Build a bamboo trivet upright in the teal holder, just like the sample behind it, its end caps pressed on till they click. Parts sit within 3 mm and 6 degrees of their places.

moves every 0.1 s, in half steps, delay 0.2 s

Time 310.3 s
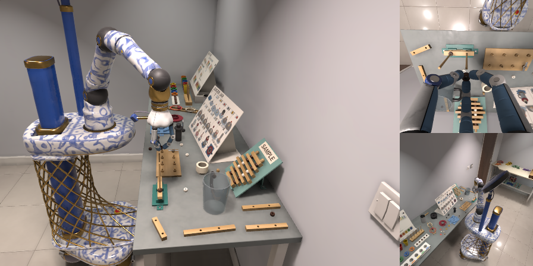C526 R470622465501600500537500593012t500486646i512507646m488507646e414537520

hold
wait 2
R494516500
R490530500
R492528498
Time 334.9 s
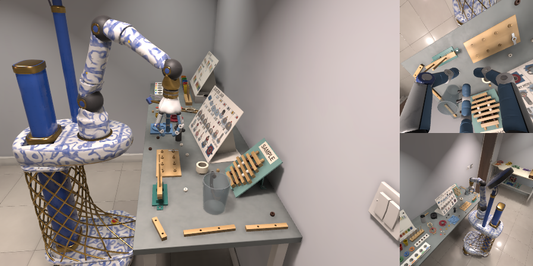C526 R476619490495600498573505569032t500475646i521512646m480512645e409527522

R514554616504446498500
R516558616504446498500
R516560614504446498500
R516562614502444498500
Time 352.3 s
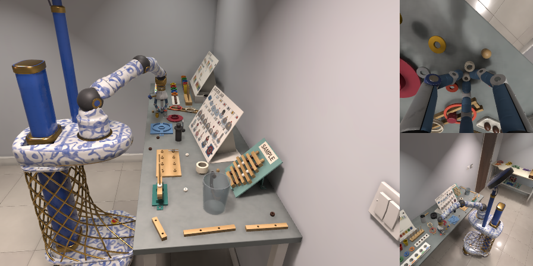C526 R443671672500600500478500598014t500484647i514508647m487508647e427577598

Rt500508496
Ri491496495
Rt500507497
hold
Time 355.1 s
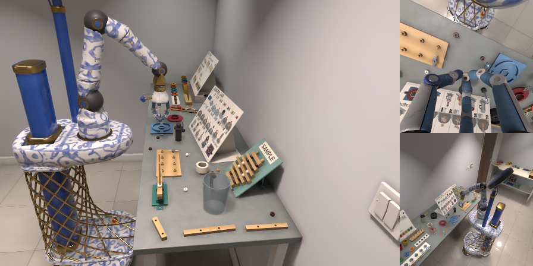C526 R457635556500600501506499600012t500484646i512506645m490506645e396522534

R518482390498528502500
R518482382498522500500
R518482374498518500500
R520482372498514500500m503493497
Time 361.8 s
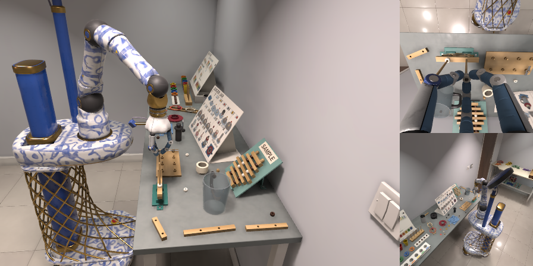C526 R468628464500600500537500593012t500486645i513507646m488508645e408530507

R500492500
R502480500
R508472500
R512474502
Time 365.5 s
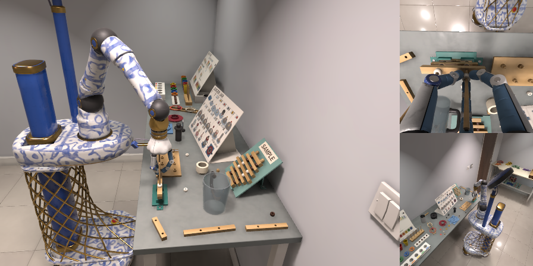C526 R468649464500600500537500593014t500485646i512508646m487508646e415536501

Rt500497500i502502500m499501500
Rt500495500i504503500m496503500
Rt500495500i504502500
Ri504502500m496502500
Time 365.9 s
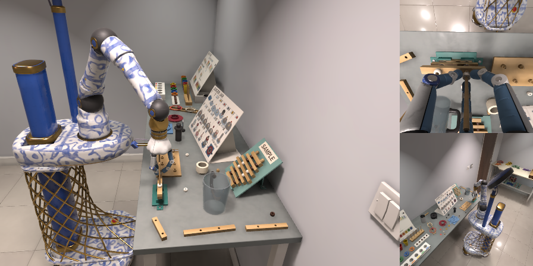C526 R468649464500600500537500593020t500482646i515509646m485509646e415536501

Rt500498501i503501501
hold
hold
R500482500
R500460500
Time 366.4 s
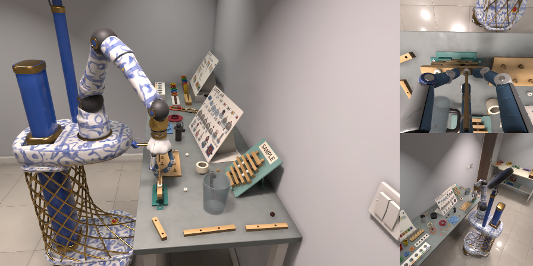C526 R468649464500600500537500593028t500478647i519511646m481511646e415536501

R500430500
R500410502
R500402502
R500404504
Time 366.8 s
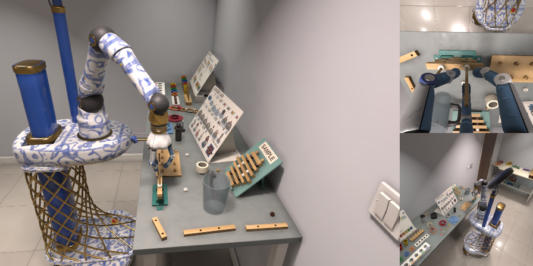C526 R468641464500600500537500593028t500478647i519511647m481511646e412533503

R506420520500498500500
R514440542500494500500t500497500i502501500m498501501
R526472572502482500500t500492500i507504500m493504501
R532502594502474502500t500491500i507504500m493504500
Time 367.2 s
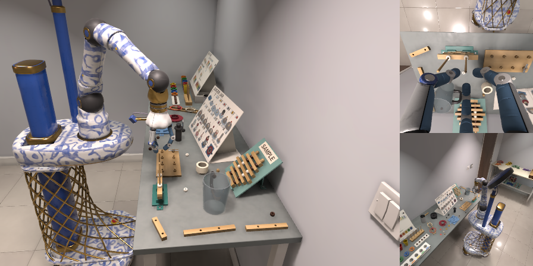C526 R469620467500600499536500593028t500478647i519511647m481511646e405528511

R534534604500472502500
R532556602500474500500
R530568592502480500500
R526570580502486500500
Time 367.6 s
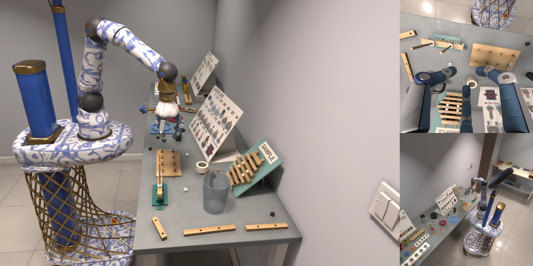C526 R476623487500600499519501598044t500469647i526515647m474515646e407527516

R518558560500492498500
R512538540
R506518520
hold
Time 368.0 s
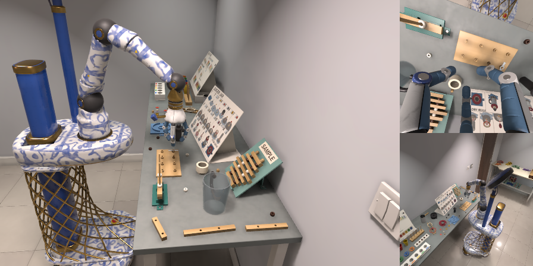C526 R481635501500600500511500599045t500469647i526515647m474515646e413529516

hold
hold
hold
hold
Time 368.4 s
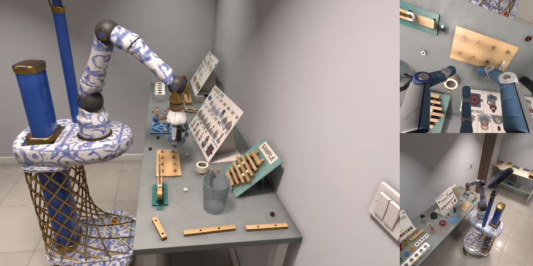C526 R482637503500600500511500599045t500469647i526515647m474515646e414530517

R498498498
hold
R500500498
hold
hold
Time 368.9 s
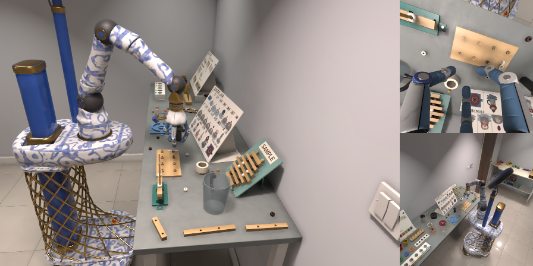C526 R481637503500600500511500599045t500469647i526515647m474515646e414529517

hold
B500497500
B501491500
B501485500
B501479500
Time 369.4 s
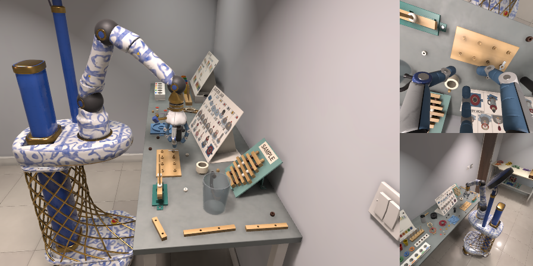C526 R482637502500600500511500599045t500469647i526515647m474515646e414530516

B501473500
B502467500
B503462500
B503457500
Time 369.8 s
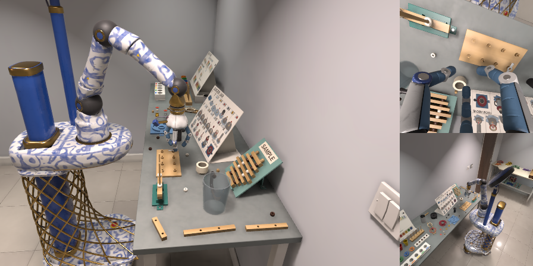C526 R483637493500600500511500599045t500469647i526515647m474515646e415530508

B503453500
B503449500
B503446500
B503443500
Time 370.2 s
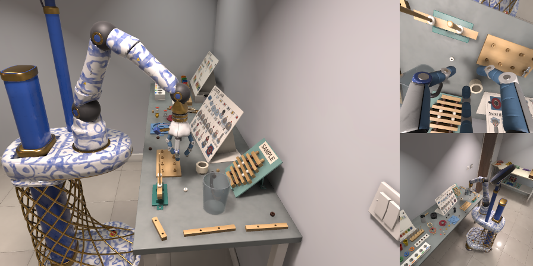C526 R487637474500600500511500599045t500469647i526515647m474515646e419530491

B504440500
B504439500
B504438500
B503438500
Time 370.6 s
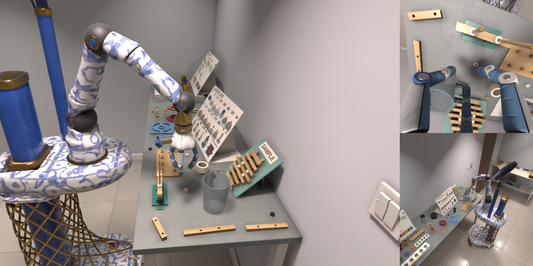C526 R492637450500600500511500599045t500469647i526515647m474515646e423530467

B503439500
B504439500
B504441500
B504444500
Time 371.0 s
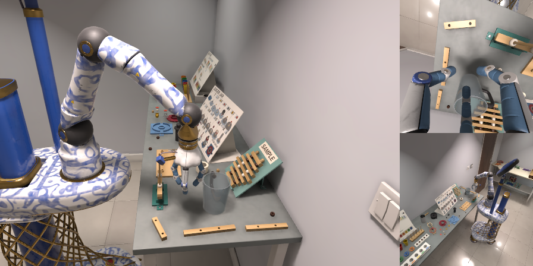C526 R497637422500600500511500599045t500469647i526515647m474515646e429530435

B503447500
B503451500
B503455500
B503459500
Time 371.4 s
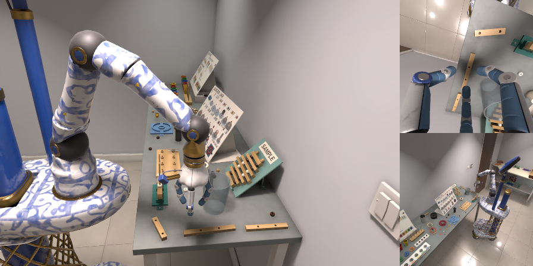C526 R501637402500600500511500599045t500469647i526515647m474515646e433530418

B502464500
B501469500
B501475500
B501481500
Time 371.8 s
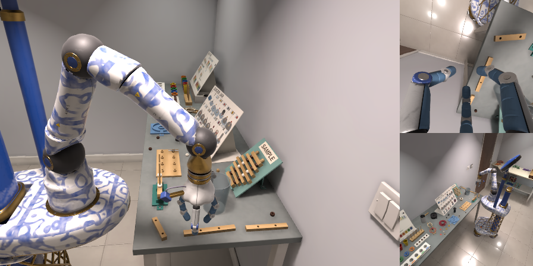C526 R504637385500600500511500599045t500469647i526515647m474515646e436530401

B501488500
B501494500
hold
hold
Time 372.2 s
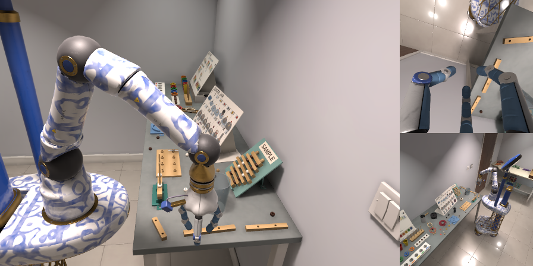C526 R506637378500600500511500599045t500469647i526515647m474515646e438530392

hold
hold
R506506516500498500500
R512516534500494500500
R520530560500488500500
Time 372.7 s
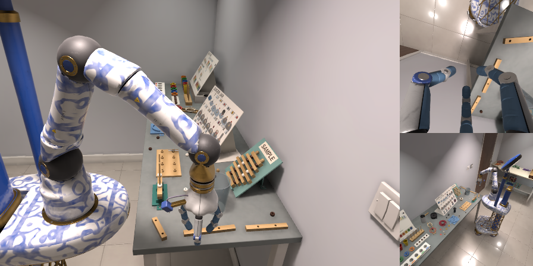C526 R506637378500600500511500599045t500469647i526515647m474515646e438530392

R528540584500482500500
R534548598500476500500
R534554602500474500500
R532558596500476500500
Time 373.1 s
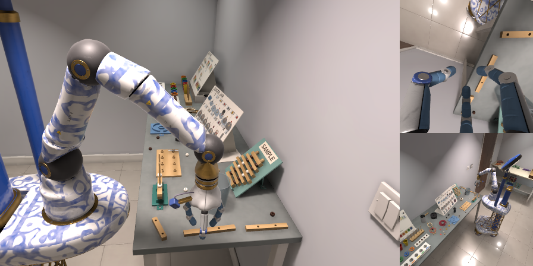C526 R511644393500600500500500600045t500469647i526515647m474515646e446533395

R530556586502480500500
R522546564502488498500
R514534540500494498500
R504518520
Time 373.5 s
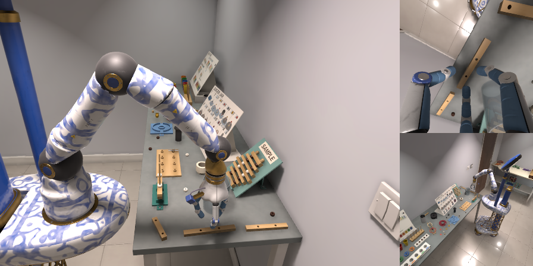C526 R517655410499600500485500599045t500469647i526515647m474515646e456539398

hold
hold
hold
R496518498502498500500t500502499i498499499m501499499
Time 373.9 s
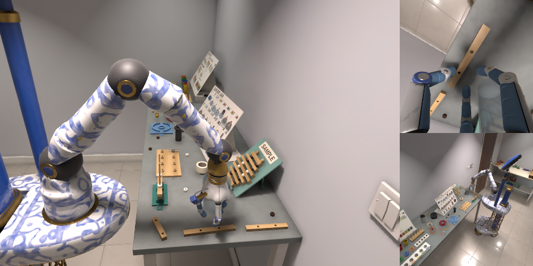C526 R519659416500600499483501598045t500469647i526515647m474515646e460541400

R490536498502496500500t500506498i493496497m506497498
R490546498t500501500i498499500m501500500
R492544500500498500500t500503499i496497499m504498499
R496538500t500500501i502501501m499501501
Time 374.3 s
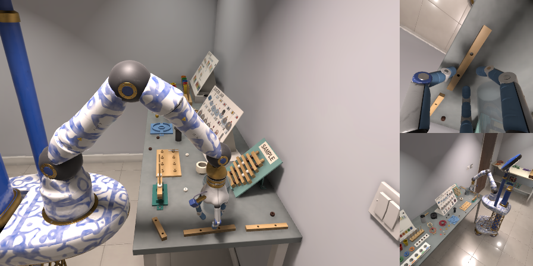C526 R518663415500600500481500598042t500471646i525514646m475514646e461543400

R498528500t500502500i498499500m502499500
R500514500t500499501i502501501m499501501
R500504500
Rt500504501i497498501m502498501
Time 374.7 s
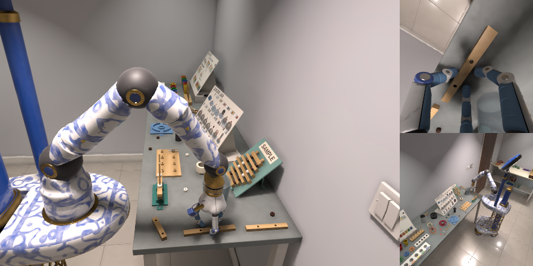C526 R517671415500600500480500598038t500473646i523513646m477514646e465546400

hold
Rm503498501
Rt500506500i496498500m504498500
Rt500506500i496498500m504497500
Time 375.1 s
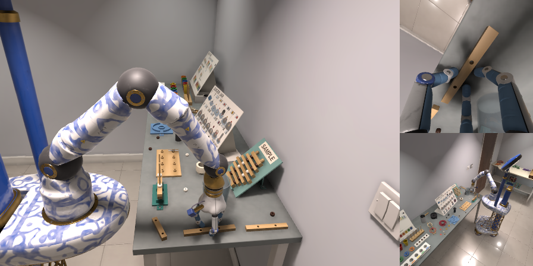C526 R517671415500600500480500598033t500475647i521512647m478512647e465546400

R498506500500500500500t500506500i496498500m504497500
Rt500501500i496497500m504497500
Ri501500500m505497500
Rt500505498i497498498m503498498
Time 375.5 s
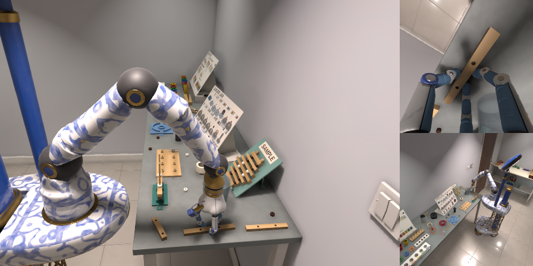C526 R517671415500600500480500598026t500479647i518511647m482511647e465546400

R500506500t500509497i493496497m506496497
Rt500512496i489493495m508494495
Rt500511496
Ri494493496m506493496
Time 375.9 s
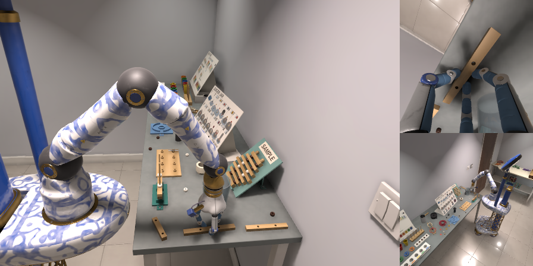C526 R517671415500600500480500598022t500479647i516510646m485510646e465546400

Ri498493498m503494498
Ri500493499
Ri501493499m501493499
hold
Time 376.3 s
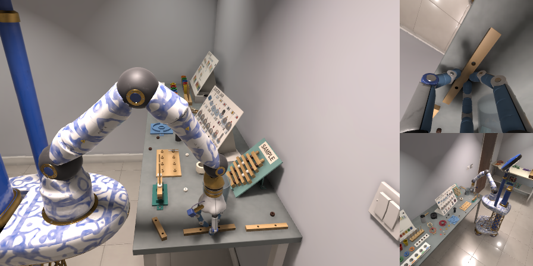C526 R517671415500600499481501598016t500480647i510509644m489509644e465546400

R498494502i496494497m505495497
R498478502
R498458500
R494446496500502500500
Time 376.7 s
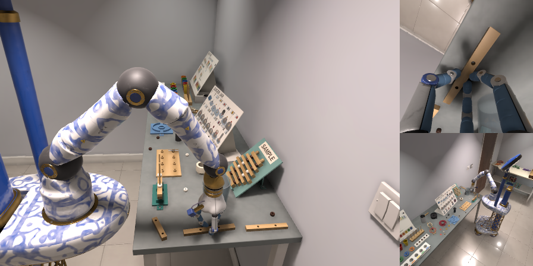C526 R517671415500600500480500598016t500480647i511509645m489509645e465546400

R490446496500514500500
R486452498500530500500m503494498
R478454504500548500500
R472452514500564500500
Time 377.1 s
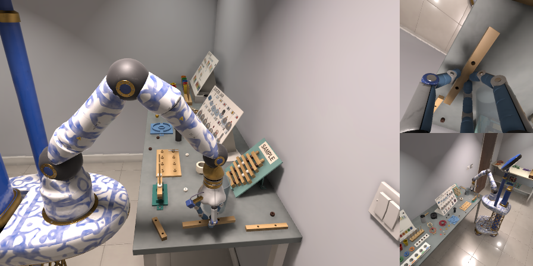C526 R515660415500600500487500599015t500480647i510509644m490509644e457539401

R466446524502572500500
R460444536502574500500
R458442544500574502500m502493497
R454440554500574502500
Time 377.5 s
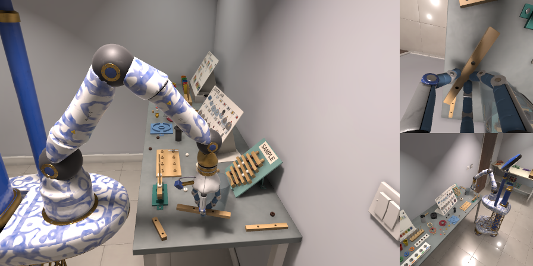C526 R509649418501600500533500594015t500480647i510509644m490509644e446532406

R448438562500574500500
R440436568500574500500m504495497
R432438576502572502500
R428444584502568502500
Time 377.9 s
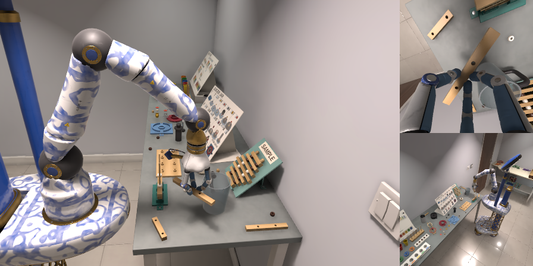C526 R501638428501600500572500569015t500480647i510509644m490509644e436527411

R424452584502558500500
R424458582500546500500
R432468570500530502500
R450478552
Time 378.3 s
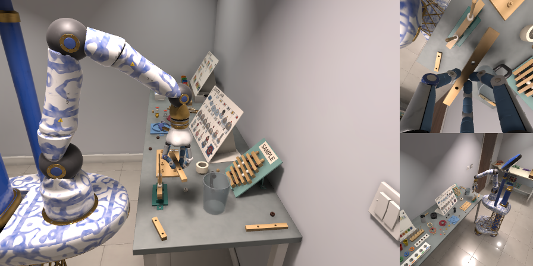C526 R486626445501600500596499527015t500480647i510509644m491509644e421523414

R472490530
R488496512
Ri496494497m502494498
hold
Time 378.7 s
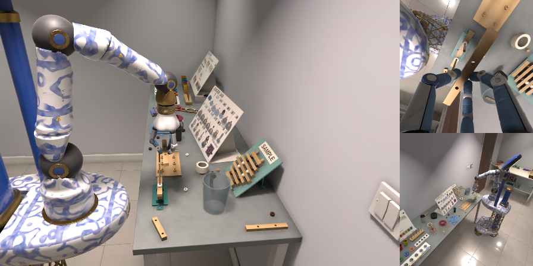C526 R475621457500600500599500514015t500480647i510509644m491509644e415522415

hold
hold
hold
R500500500500502500500
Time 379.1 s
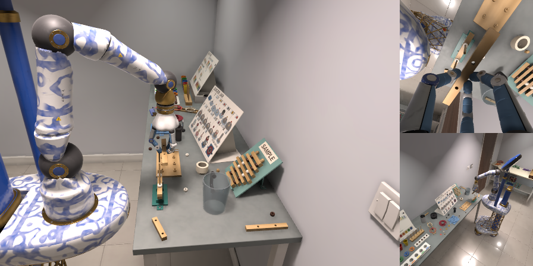C526 R475621457500600500599500514015t500480647i510509644m491509644e415522415

hold
hold
R494508498502500506500
R486516496502500510500
R480524496502502512500
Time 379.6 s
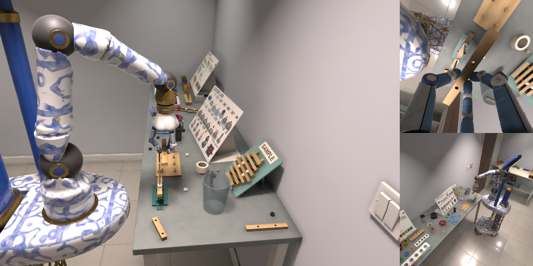C526 R475621457500600500599500513015t500480647i510509644m491509644e415522415

R480526496500502512500
R488524498500500510500
R496518500
R500510500
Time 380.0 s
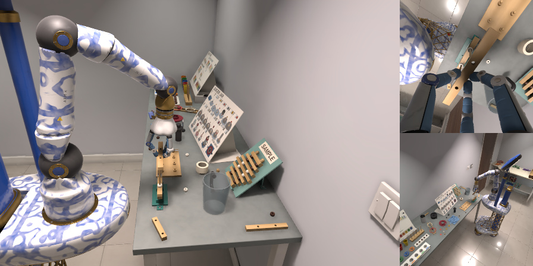C526 R470626456491600501599509512015t500480647i510509644m491509644e418522416

hold
hold
hold
R500516500
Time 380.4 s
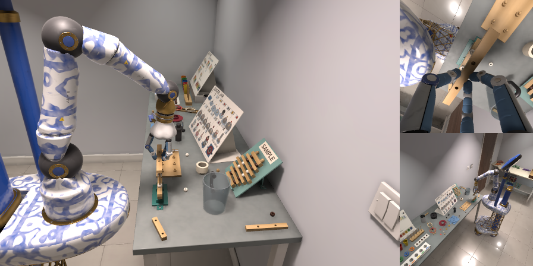C526 R470628456490599501599510513015t500480647i510509644m491509644e419523416

R500532500
R500546500
R500554500
R500558500
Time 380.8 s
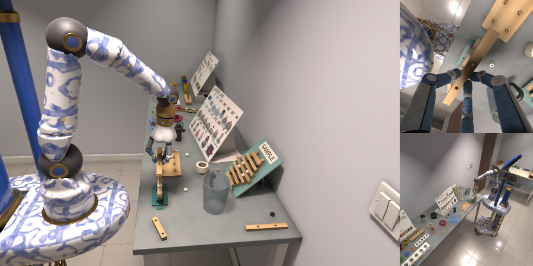C526 R470634456490599501599510513015t500480647i510509644m491509644e423523417

R500558500
R500550500
R500540500m503495498
R500522500t500506497i501497499m499497500
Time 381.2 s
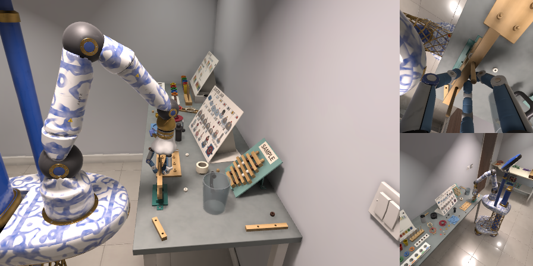C526 R470645457490599501599510513015t500480647i510509644m491509644e429525419

Rt500498499i509502502m491502502
Rt500492500i515505503m485505503
Rt500491500i515505503m484505503
Ri511504502
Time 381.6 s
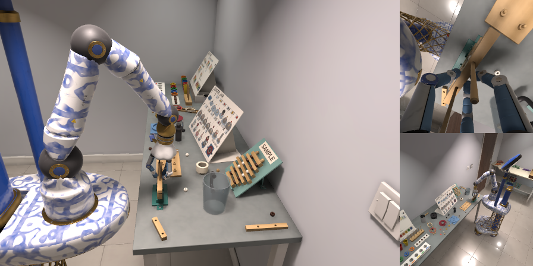C526 R470649457490599501599510513025t500477647i516511645m484511645e433527421

Ri505502500m495502500
Rt500500499i501501500m499501500
hold
hold
hold
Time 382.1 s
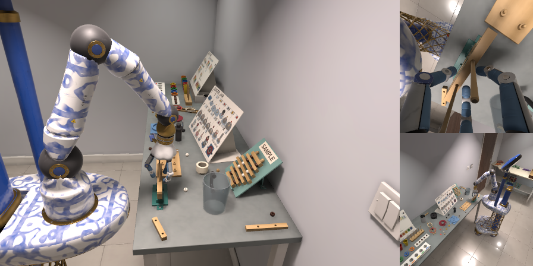C526 R470649457490599501599510513042t500471646i525515647m474515647e433527421

R500480500
R500456498
R500426498
R500406500
R500400500
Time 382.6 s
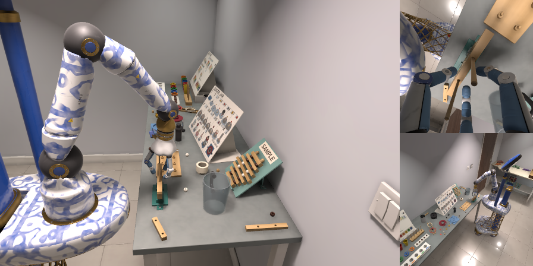C526 R470643456490600501599510513042t500471646i525515647m474515647e430525420

R502406502
R510430506500494500500
R520456510500484500500t500502501i497498500m503498500
R528476512502466500500t500501500i497498499m503498499
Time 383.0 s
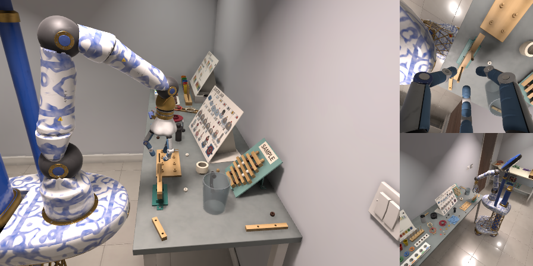C526 R471623457491600501599509513042t500471646i525515647m474515647e417522415

R532488514504448498500t500505498i492495497m507496497
R532498516506434496500t500501500i499499500m501499500
R532504516506428496500t500503499i496498499m504498499
R532512516504424494500t500499501i502501501m499501501
